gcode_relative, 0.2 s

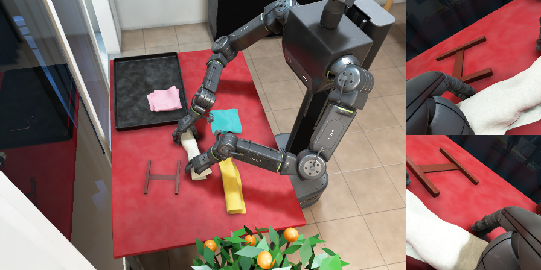R 572 -38 14, 1 20 -98, 100 -5 0, 77, tips 12 -5 105, 20 85 106, 5 85 105, -8 34 55, -18 33 50. L 576 105 15, -1 -21 -98, -100 4 0, 81, tips 12 9 104, 20 -87 105, 6 -88 105, -8 -34 56, -18 -33 50. Base. Camera 823 743 1161, -23 -55 -81, -93 37 1

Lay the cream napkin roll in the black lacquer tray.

T1 G91 G1 X0.0 Y0.0 Z0.0 A0.0 B0.0 C0.0 S69.6
T1 M100 (thumb) 0.2 2.5 0.2
T1 M100 (index) 0.0 -1.5 -0.1
T1 M100 (middle) 0.0 -1.0 0.0
T2 G91 G1 X0.0 Y0.0 Z0.0 A0.0 B0.0 C0.0 S75.4
T2 M100 (thumb) 0.0 -1.0 0.0
T2 M100 (index) 0.0 2.0 0.0
T2 M100 (middle) 0.0 2.6 0.0
